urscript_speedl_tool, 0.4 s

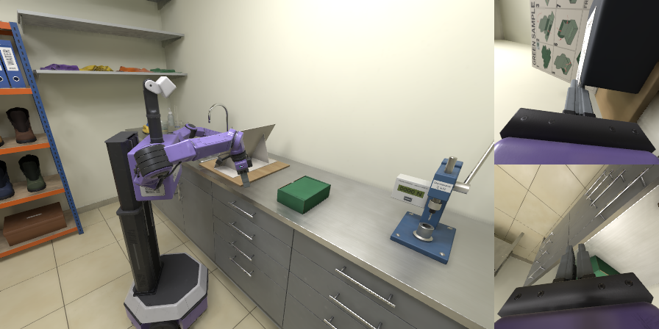R 5 444 872, 25 97 3, -13 1 99, 9. L -16 492 1638, 67 0 -75, 0 100 0, 0. Base. Camera 579, 1 37 93, 100 -2 0

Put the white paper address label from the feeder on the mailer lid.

speedl(in_tool([0.000, 0.000, 0.000, 0.00, 0.00, 0.00]), a=5) # right
rq_move(229) # right
speedl(in_tool([-0.023, -0.095, 0.000, 0.00, 0.00, 0.00]), a=5) # left
rq_move(255) # left
set_base([0.000, 0.000, 0.000])
